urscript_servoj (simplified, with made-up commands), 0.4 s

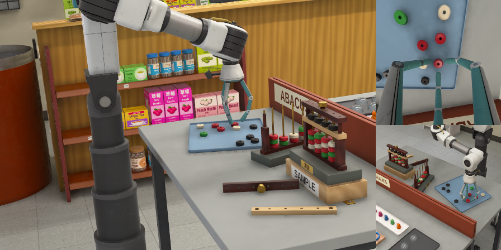R joints 66 -8 -94 79 66 -85 41, 467 236 882, 0 0 -100, 66 75 0, 40, tips 0 -26 199, 23 13 200, -23 13 199. Torso joints 485. Base. Camera -76 -1769 1468, 18 95 -28, 98 -20 -8
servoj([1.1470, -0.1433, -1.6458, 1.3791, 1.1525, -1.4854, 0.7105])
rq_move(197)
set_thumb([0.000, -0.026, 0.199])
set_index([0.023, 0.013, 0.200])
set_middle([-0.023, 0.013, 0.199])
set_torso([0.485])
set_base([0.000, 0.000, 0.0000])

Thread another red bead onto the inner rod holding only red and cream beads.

servoj([1.1266, -0.1495, -1.6612, 1.3504, 1.1375, -1.4622, 0.6979])
rq_move(218)
set_thumb([0.000, -0.020, 0.199])
set_index([0.016, 0.009, 0.199])
set_middle([-0.016, 0.009, 0.199])
set_base([0.000, 0.000, -0.0001])
